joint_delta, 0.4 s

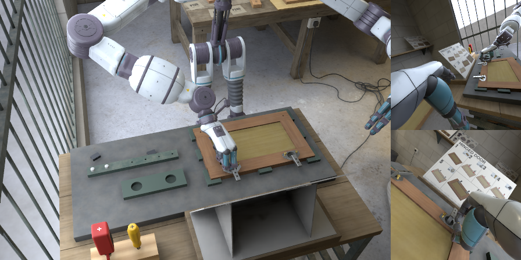R joints 90 57 -110 116 10 -50 87, 675 -212 64, 29 0 -96, 94 17 29, 0, tips 24 45 133, 27 69 135, 9 54 86. L joints 52 53 -34 83 111 -68 -43, 712 318 191, -4 -42 -91, -55 76 -33, 119, tips 21 14 152, 30 -130 154, 6 -130 154. Torso joints 556. Base. Camera 1407 -522 1078, -67 18 -72, 26 96 0

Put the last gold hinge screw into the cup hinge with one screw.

R517495492491560510471500t500501500i500499499m500500500 L500500500499500500499500t500500500i500500500 B500500500
